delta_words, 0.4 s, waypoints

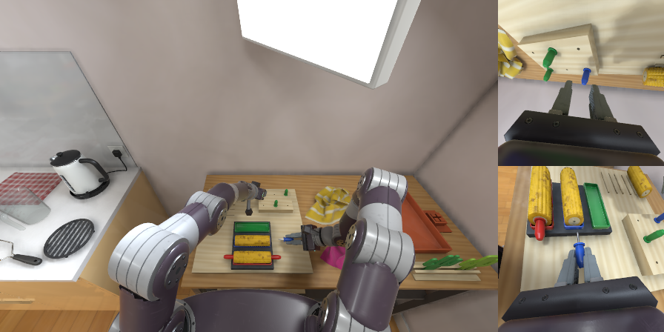R 175 782 356, -70 67 23, 2 -31 95, 16. L 57 730 571, 38 74 55, -89 12 45, 34. Base. Camera 851, 0 69 72, 100 0 0

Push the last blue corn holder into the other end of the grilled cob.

R right 0 tipaway 0 close 16 L right 9 down 6 away 30 tipaway 6 cw 9 tipleft 4 open 1 B500500500
